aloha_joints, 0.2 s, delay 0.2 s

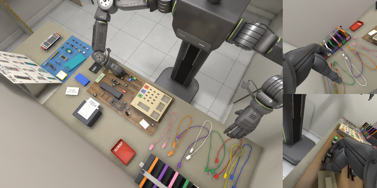R joints 80 66 -118 85 140 -63 -97, 386 -318 837, -24 7 -97, -4 100 8, 9, tips 14 23 90, 15 53 91, 5 37 61, -8 34 54, -18 33 49. L joints 135 89 -115 131 79 -77 43, 423 331 1130, 0 0 -100, -100 0 0, 81, tips 13 10 103, 18 -89 104, 3 -90 105, -11 -90 102, -24 -88 86. Torso joints 754. Base. Camera 711 111 1738, -28 -23 -93, -58 81 -3
[2.358, 1.552, -2.011, 2.284, 1.374, -1.344, 0.754, 1.00, 0.013, 0.010, 0.103, 0.018, -0.089, 0.104, 0.003, -0.090, 0.105, -0.011, -0.090, 0.102, -0.024, -0.088, 0.086, 1.403, 1.146, -2.066, 1.480, 2.438, -1.091, -1.684, 0.11, 0.014, 0.023, 0.090, 0.015, 0.053, 0.091, 0.005, 0.037, 0.061, -0.008, 0.034, 0.054, -0.018, 0.033, 0.049, 0.754, 0.000, 0.000, 0.000]

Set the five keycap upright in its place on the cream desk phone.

[2.358, 1.552, -2.011, 2.284, 1.374, -1.344, 0.754, 1.00, 0.013, 0.010, 0.103, 0.018, -0.089, 0.104, 0.003, -0.090, 0.105, -0.011, -0.090, 0.102, -0.024, -0.088, 0.086, 1.464, 1.187, -2.054, 1.560, 2.395, -1.103, -1.607, 0.00, 0.015, 0.027, 0.089, 0.016, 0.048, 0.090, 0.005, 0.037, 0.056, -0.008, 0.034, 0.051, -0.017, 0.033, 0.047, 0.754, 0.000, 0.000, 0.000]
